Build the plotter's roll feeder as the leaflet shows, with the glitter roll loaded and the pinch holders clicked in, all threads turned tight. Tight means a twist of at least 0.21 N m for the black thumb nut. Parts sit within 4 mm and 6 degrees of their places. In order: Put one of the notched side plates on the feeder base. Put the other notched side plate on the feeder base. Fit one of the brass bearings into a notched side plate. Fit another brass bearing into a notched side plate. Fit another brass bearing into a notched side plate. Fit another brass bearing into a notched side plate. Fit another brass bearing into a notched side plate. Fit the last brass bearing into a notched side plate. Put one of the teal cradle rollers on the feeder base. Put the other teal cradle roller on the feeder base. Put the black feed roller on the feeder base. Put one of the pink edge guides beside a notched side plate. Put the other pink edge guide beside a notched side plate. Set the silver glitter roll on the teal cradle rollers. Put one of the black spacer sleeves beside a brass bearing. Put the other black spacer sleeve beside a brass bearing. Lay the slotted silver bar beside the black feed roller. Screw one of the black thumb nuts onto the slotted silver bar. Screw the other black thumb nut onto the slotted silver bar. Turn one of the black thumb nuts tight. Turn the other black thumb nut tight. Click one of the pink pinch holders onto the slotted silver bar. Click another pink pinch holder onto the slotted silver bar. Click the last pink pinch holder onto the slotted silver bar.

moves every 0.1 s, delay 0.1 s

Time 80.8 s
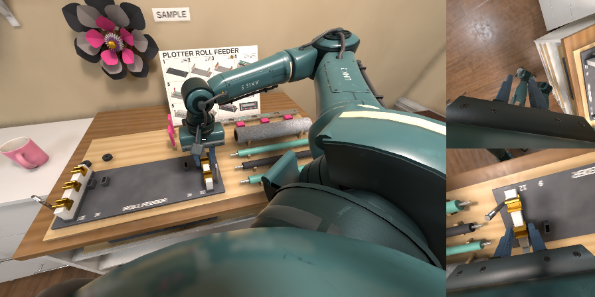C545 R487594330499600502403499476032e559526348 L390563224500600500541500591032e391533153 E455545

R498483507500503500500
R497493517500507499500
R493498532500512500500
R490500546500518500507
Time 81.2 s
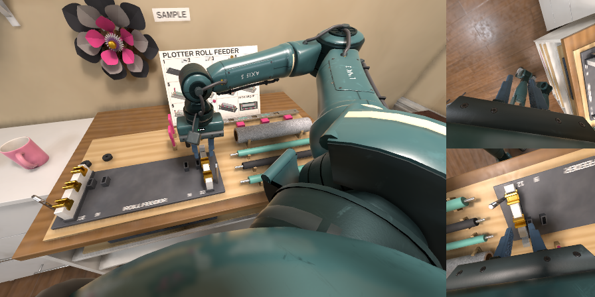C545 R486588334499600502402500481032e560525348 L390563224500600500541500591032e391533153 E455545

R488501557499522500500e490497502
R487502562499524500500 Le501497499
R487510560500523500500
R489520553501520500500
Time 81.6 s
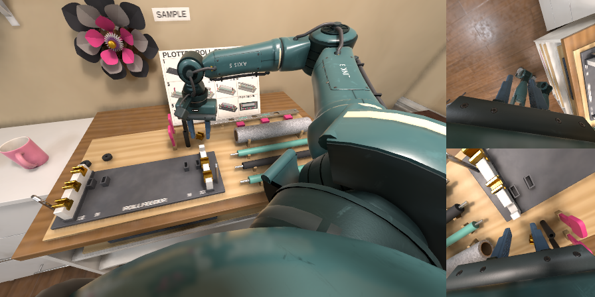C545 R481588356499600501401499511039e556524349 L390563224500600500541500591032e391532153 E455545

R492524538501515500500
R495521523501509500500
R498513510501504500500
hold
